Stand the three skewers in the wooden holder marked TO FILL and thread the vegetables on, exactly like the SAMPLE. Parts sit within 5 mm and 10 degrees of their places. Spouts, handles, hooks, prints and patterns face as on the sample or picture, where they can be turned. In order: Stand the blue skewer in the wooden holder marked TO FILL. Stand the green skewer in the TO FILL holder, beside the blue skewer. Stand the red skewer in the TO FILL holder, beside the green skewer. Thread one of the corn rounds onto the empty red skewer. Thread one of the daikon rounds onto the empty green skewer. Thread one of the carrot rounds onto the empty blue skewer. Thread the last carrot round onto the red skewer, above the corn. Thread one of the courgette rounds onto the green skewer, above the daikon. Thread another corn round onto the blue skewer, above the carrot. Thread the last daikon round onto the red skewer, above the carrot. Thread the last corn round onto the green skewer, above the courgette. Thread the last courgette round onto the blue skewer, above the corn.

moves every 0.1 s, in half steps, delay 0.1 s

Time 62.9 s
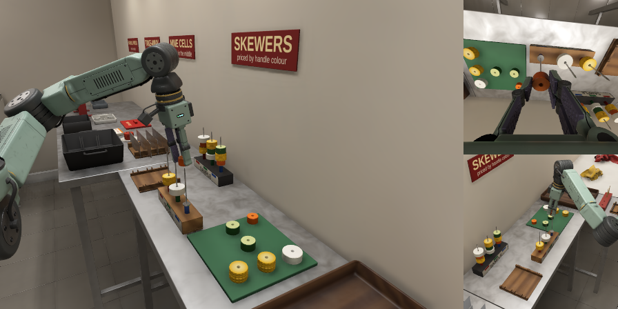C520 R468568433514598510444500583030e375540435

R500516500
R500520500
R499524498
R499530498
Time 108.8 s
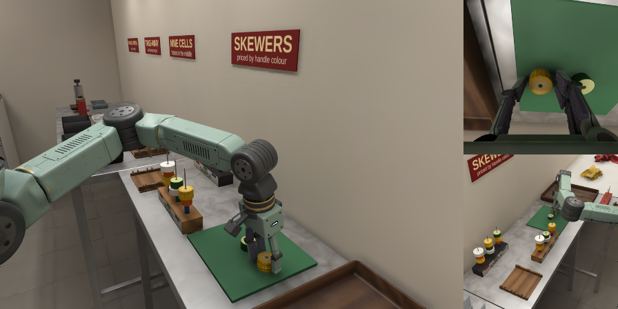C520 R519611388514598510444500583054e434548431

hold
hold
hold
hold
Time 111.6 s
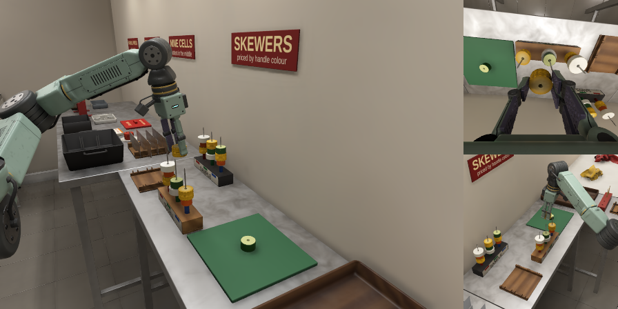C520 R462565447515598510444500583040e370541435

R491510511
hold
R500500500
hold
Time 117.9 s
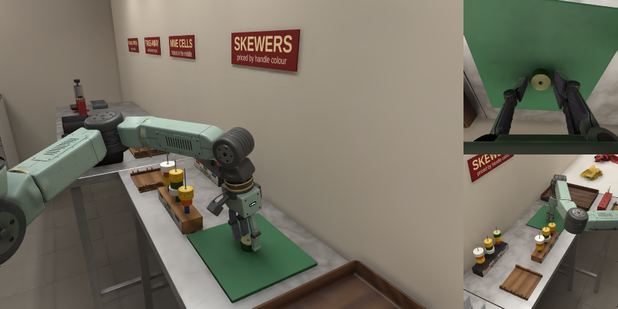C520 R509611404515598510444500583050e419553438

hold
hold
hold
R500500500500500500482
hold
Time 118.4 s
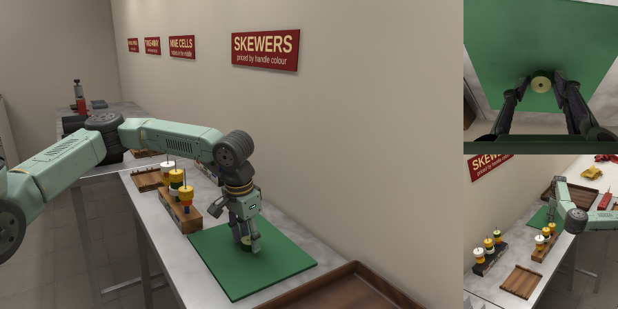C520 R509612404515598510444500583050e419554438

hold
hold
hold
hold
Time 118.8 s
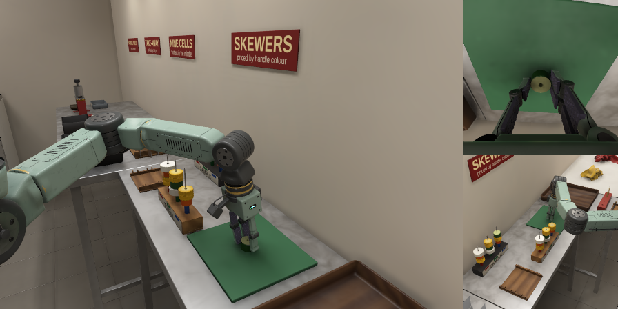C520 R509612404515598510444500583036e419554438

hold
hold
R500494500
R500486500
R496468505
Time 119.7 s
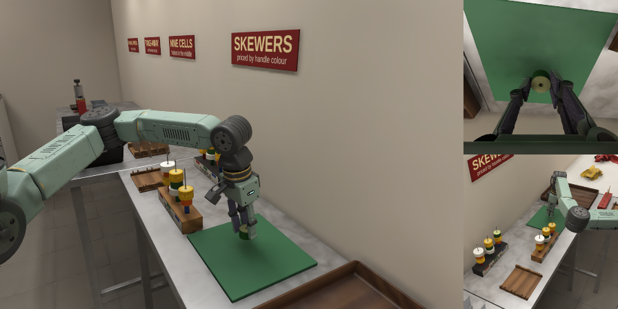C520 R508602406515598510444500583034e416549438

R453416544
R448422547
R444428550
R441434552
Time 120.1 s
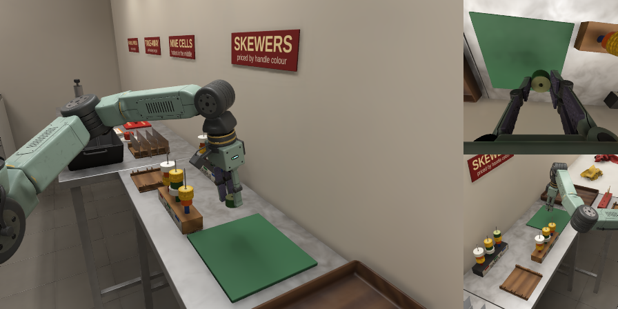C520 R498585415515598510444500583034e405542438

R436440552
R430446554
R425454550
R424466544
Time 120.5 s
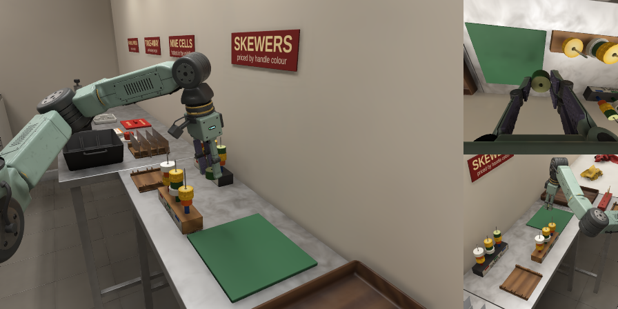C520 R485571426515598510444501583034e392539437

R428482532
R441496520
R462506509
R479508502
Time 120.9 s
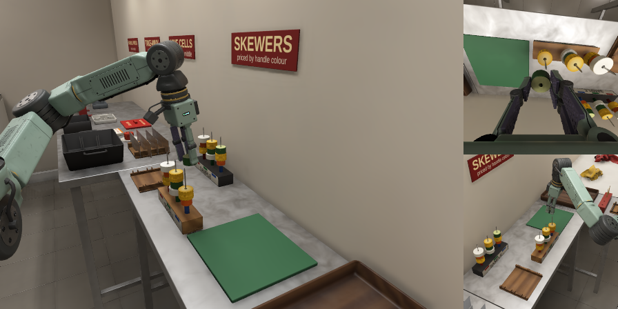C520 R470567433515598510444501583034e378541436

hold
hold
R500500500
hold
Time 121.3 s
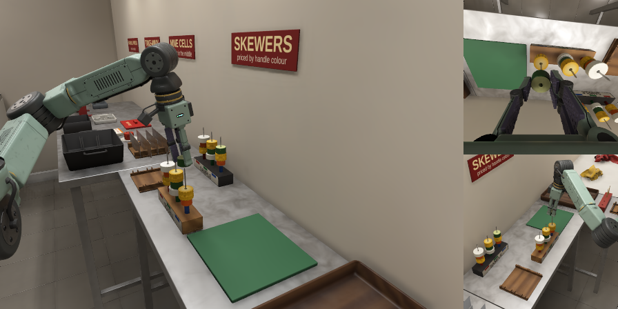C520 R468568433515598510444500583034e375542436

R498502501
R501506502
R501512502
R500518500
R498522501
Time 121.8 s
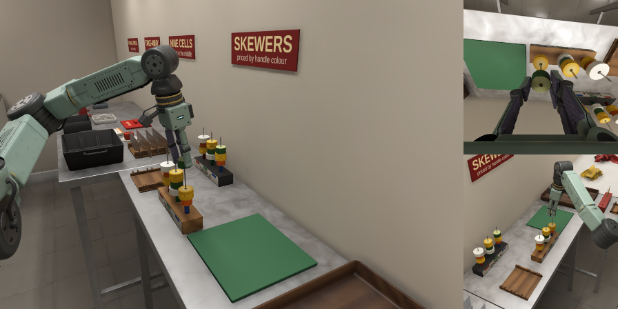C520 R468569433515598510444500583034e375542436

R500526500
R500534500
R500544500
R500552500
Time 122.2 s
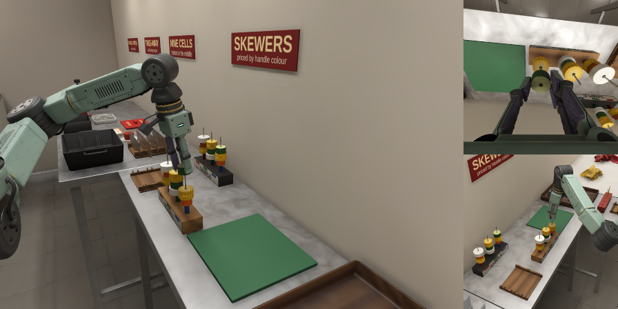C520 R468575433515598510444500583034e374545437

R500554500
R500548500
R500542500
R500532500
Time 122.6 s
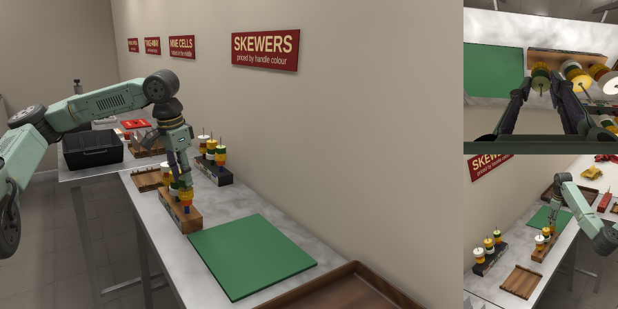C520 R468584433515598510444500583034e373550438

hold
R500508500
R501504502
R501502502
hold
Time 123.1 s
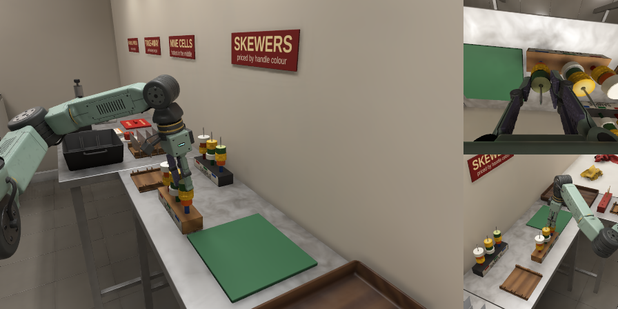C520 R468586433515598510444500583034e372551438

hold
R500502500500500500516
hold
hold
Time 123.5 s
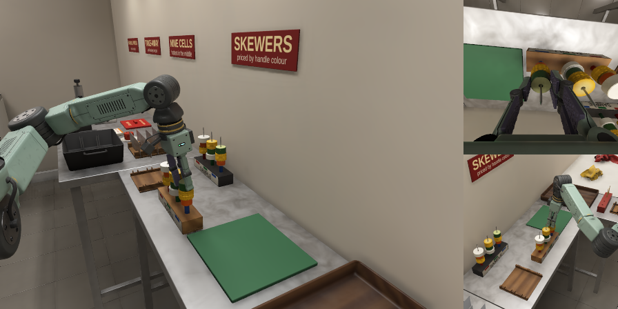C520 R468586433515598510444500583037e373551438

hold
hold
hold
R500494500
R500484500
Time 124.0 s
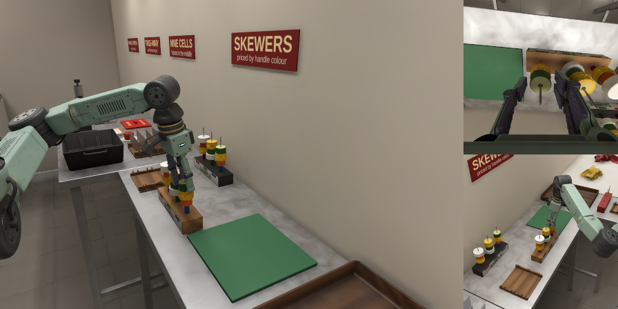C520 R468586433515598510444500583050e372551438

R500466500
R502448499
R503428498
R505412497
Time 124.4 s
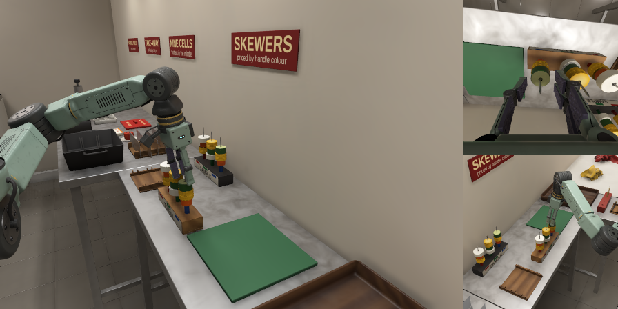C520 R468578433515598510444500583051e374546437

R512408489
R523412480
R534426472
R539450469
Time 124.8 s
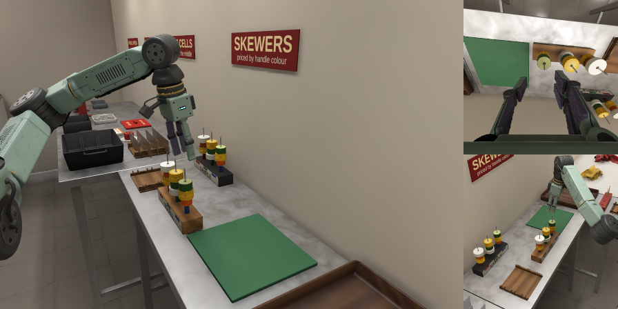C520 R470561431515598510444501583050e379538436

R536474471
R526486478e526478492
R514494488
R507498496500500500500
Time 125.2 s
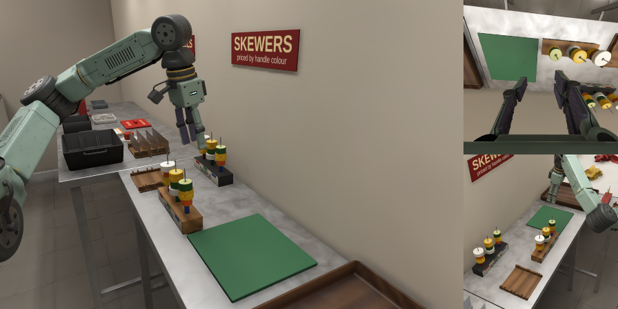C520 R477554425515598510444500583050e388531434

hold
hold
hold
hold
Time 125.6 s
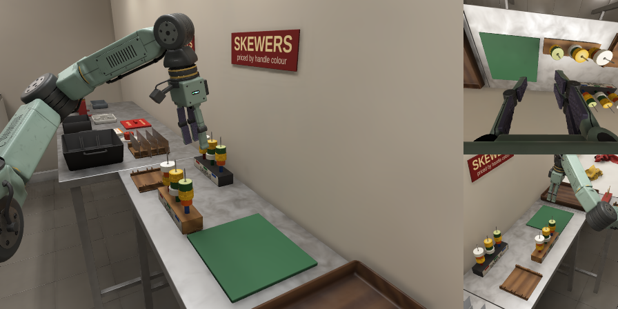C520 R478553425514598510444500583051e388530434

hold
hold
hold
hold
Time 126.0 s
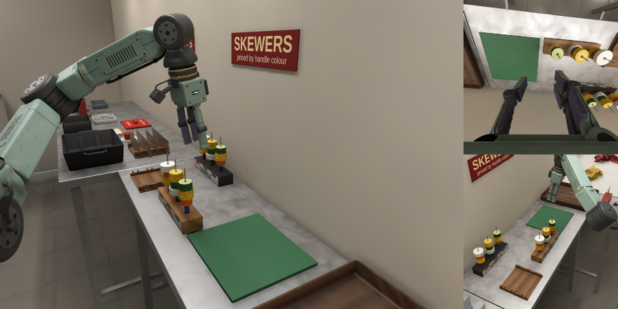C520 R478553425515598510444500583051e388531434

hold
hold
hold
hold
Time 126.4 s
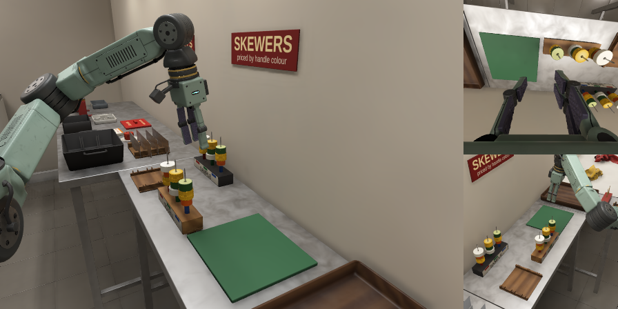C520 R478553425515598510444500583051e388531434

done
